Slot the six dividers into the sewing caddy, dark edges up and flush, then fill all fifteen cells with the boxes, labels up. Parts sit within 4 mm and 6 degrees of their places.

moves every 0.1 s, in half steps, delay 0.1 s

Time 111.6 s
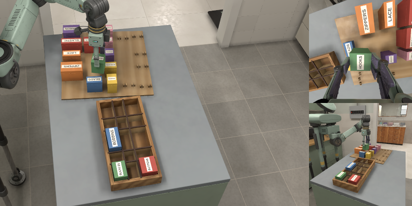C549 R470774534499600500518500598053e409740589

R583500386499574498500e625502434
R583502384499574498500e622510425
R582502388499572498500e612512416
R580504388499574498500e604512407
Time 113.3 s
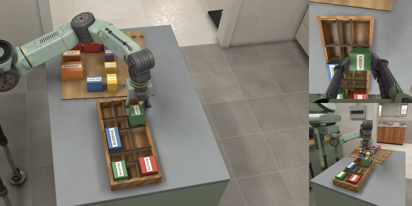C549 R507784483500600500597501523053e454749552

R500516500
R500524500
R500530500
R500532500
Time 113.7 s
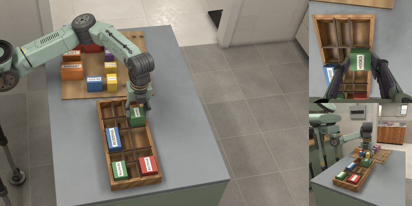C549 R507789483500600500597501522053e454751553

R500532500e498508506
R500524500e499504504
R500516500
R500508500
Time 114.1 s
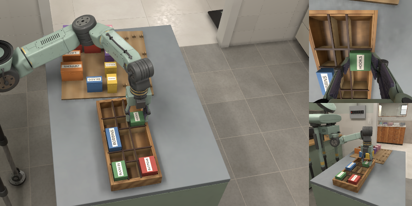C549 R507794483500600500597501522053e454753554

hold
hold
R500502500500500500510
R500502500500500500508
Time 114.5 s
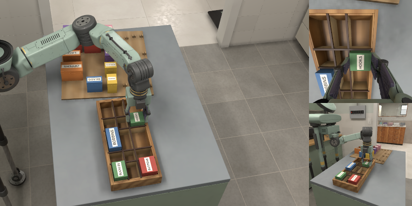C549 R507794483500600500597500522055e454753554

hold
hold
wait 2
R500494500
R499482502500498500500
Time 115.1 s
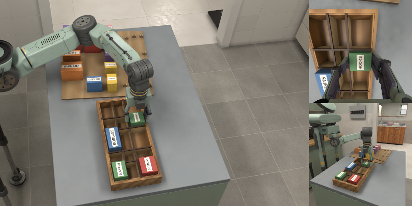C549 R507794483500600500597500522061e454753554

R495462511500494500500
R488446526500486500500
R479450558500472500500e466470540
R468464589500458500500e448476566
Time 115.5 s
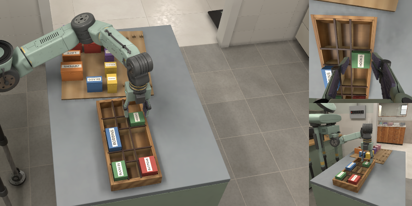C549 R505786487500600500596500530061e451749558

R459480615500446500500e431486586
R453492626499438502500e420494591
R451500634499434502500e409498591
R452500632501436502500e404498581
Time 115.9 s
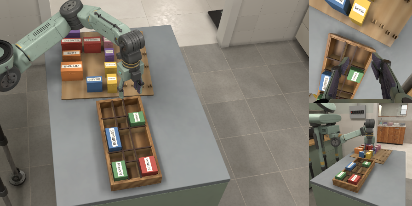C549 R496782512500600499576500565061e434747577

R452500632501436502500e400498571
R452500632501436502500e399500562
R451500636500434500500e395502555
R452500630500436500500e400502544
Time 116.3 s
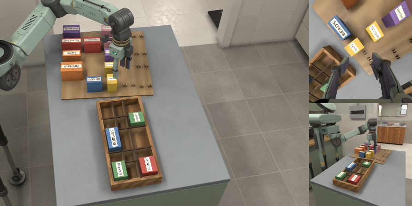C549 R486782540500600500537500593061e412747591

R454502624501440502500e407500534
R457506613501446502500e418500524
R466512588501458502500e437506517
R479516558500472500500e462508510
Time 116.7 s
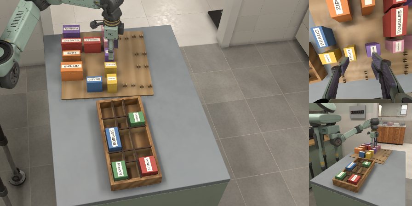C549 R476783565500600500495500600061e394748597

R491516531502484501500
R497512512
hold
hold
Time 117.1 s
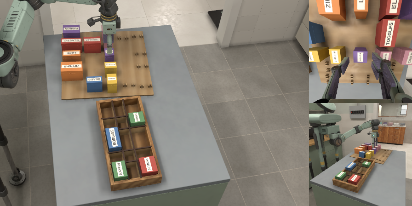C549 R474786571500600500485500599061e391749598

hold
R500508500500500500497
R500518500
R500528500
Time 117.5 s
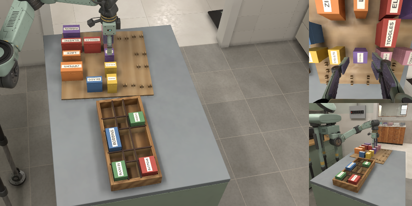C549 R474787571500600500485500599058e391750598

R500536500
R500532500
R500522500
hold
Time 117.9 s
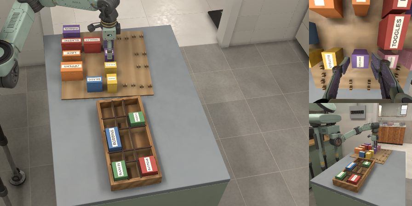C549 R474794571500600500485500599058e391753599

hold
R500500500
hold
R500500500500502500477
hold
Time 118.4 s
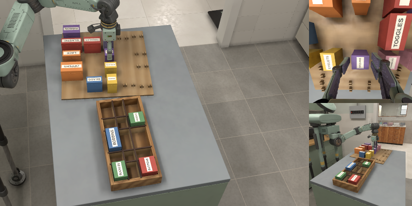C549 R474794571500600500486500599058e391754599

hold
hold
hold
hold
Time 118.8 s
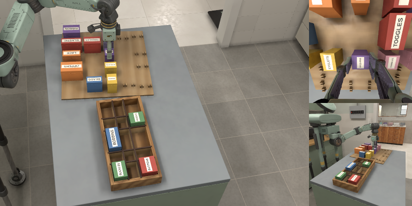C549 R474794571500600500486500599044e391754599

hold
hold
R500494500
R500486500
R501464498e500476494
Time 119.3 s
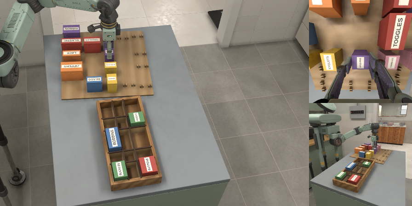C549 R474793571500600500486500599043e391753599

R500446494e505466489
R502430478500506500500e515462485
R506428456500514500500e528464483
R511440424500526500500e543466479
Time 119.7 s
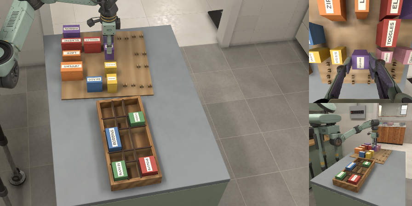C549 R474781568500600500489500599043e394746596

R513458396500536500500e555472476
R515478375500540500500e566480473
R517492370500542500500e575488470
R517500368498544501500e579490464
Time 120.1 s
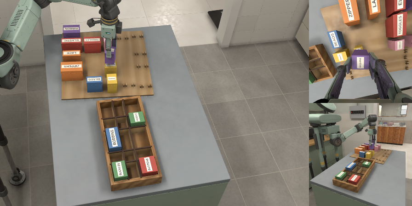C549 R477774549500600501511499599043e403741592

R518502366498544501500e584490455
R517500370498542499500e583490449
R516500365498544499500e588492440
R515500367498544499500e586492431
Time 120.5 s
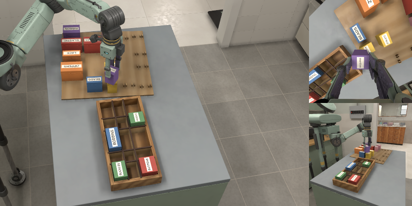C549 R481774517500600500546500589043e426738579

R517500368498544499500e585494422
R517500368499544498500e581494415
R517500368499542498500e575494407
R517500368500542500500e570498400
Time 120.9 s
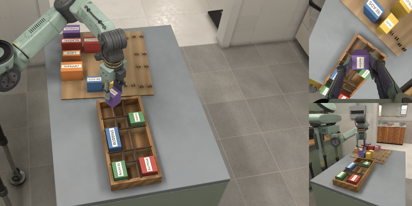C549 R484774488500600500572500570043e443737561

R518500366498544499500e564500392
R518502366499544498500e557504387
R517504374499542498500e547508389
R517514384498538499500e538514398
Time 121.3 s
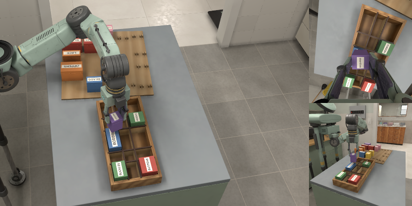C549 R488774460499600501590500543043e456737536

R515528404498532499500e528518417
R510538436499520498500
R506540464499512498500
R506530487
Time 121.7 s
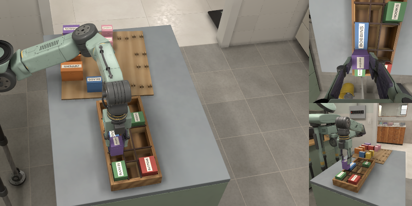C549 R490780442500600501597500524043e460741523

R502516499
R501506502
hold
R500502500
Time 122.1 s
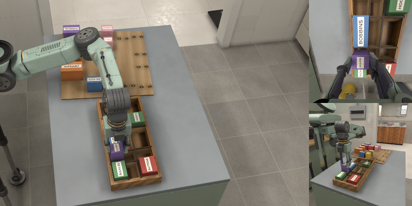C549 R490783441500600500597500523043e461743524

hold
hold
hold
R501502502
R501504502
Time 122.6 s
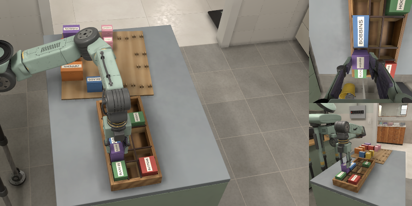C549 R491783441500600500597500523043e461743524

R499510502
R499516502
R500524500
R500530500
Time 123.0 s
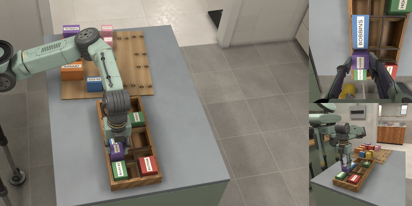C549 R491787441500600500597500523043e462745525

R500532500e503510505
R500530500e502508507
R500524500
R500516500
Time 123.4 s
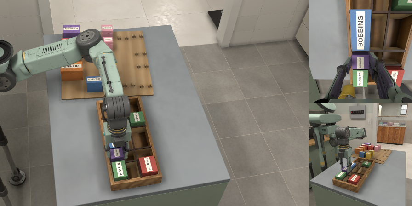C549 R490793441500600500597500523043e462747526

R500508500
hold
hold
R500500500500500500510
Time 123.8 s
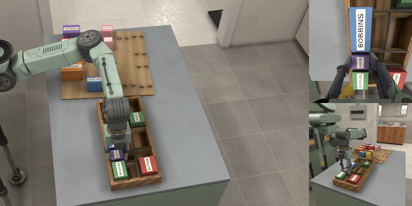C549 R490794441500600500597500523043e462748526

R500500500500500500508
hold
hold
hold
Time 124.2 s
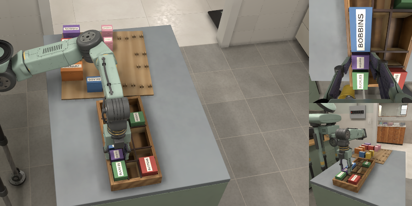C549 R490794441500600500597500523052e462748526

hold
R500494500500500500517
R499484502
R495466509500498500500
R489450524500492500500
R475452549500480500500e479468546
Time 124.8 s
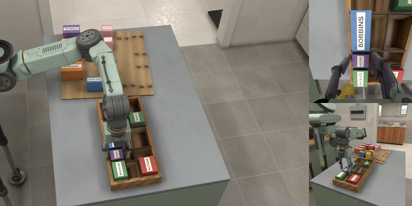C549 R490789443500600500597500524068e461745527

R461462576500468500500e468468576
R450478600500460500500e458476602
R442492614499454502500e448484614
R439500620501452502500e437488617
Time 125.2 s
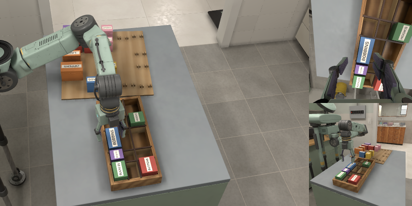C549 R481782460501600500588499547068e453739548

R437502624501450502500e425490618
R439500620501450502500e417494609
R439500620501450502500e406498604
R436500623501450502500e392504602
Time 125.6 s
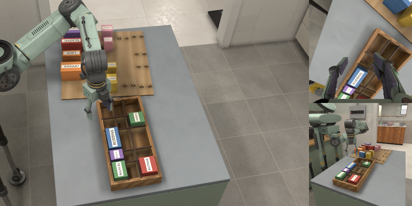C549 R468782485501600500566499575068e435738572

R436500623501450502500e383510595
R438502622501450502500e376514585
R437502624501450502500e366518576
R437500624499450502500e359526564
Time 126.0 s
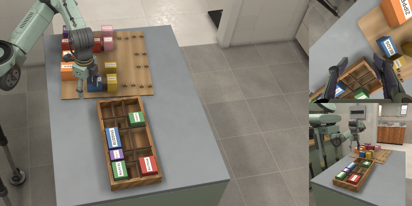C549 R455782511501600500535500594069e408741590

R438500622499450502500e358534551
R440502616501452502500e359528534
R445506605501456502500e353502512
R461512578501468502500e386494498
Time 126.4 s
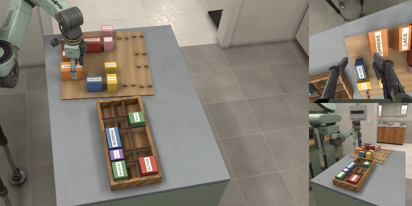C549 R442782536501600499500501600069e377746598

R472516552501480502500e430504497
R488516526501490502500
R497510510
R499506502
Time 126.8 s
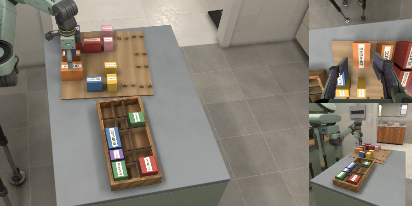C549 R437785545500600500486500599069e367747598

hold
hold
hold
R500508500
R500516500
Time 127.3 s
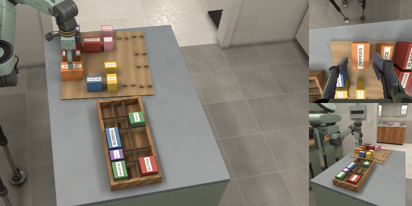C549 R437786545500600500486500599069e367748598

R500528500
R500536500
R500532500
R499520502
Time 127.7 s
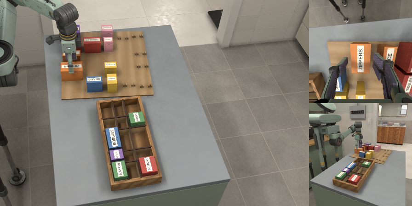C549 R437792545499600500487500599068e367751599

R500510500
hold
R500500500
hold
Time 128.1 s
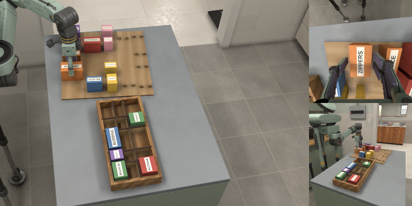C549 R437794546499600500487500599069e367752599

R500500500500500500477
hold
hold
hold
hold
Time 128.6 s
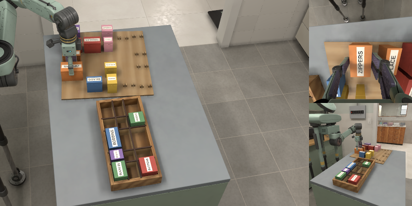C549 R437794545499600500487500599055e367752599

hold
hold
hold
R500492500
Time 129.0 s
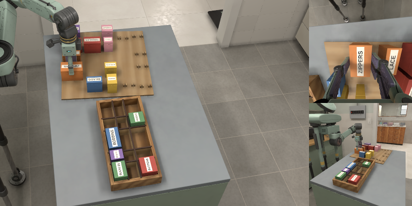C549 R437794545499600500487500599053e367752599

R500482500
R501460498
R504440495500502500500e505466491
R516428482500508500500
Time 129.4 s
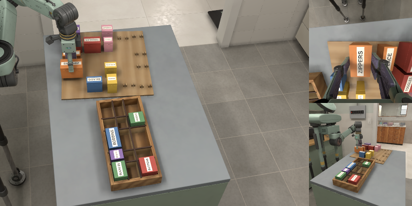C549 R437788545500600500487500599053e368750599

R533426464500518500500
R558442437500534500500
R578466416500546500500e628458476
R591484401500552500500e644462462
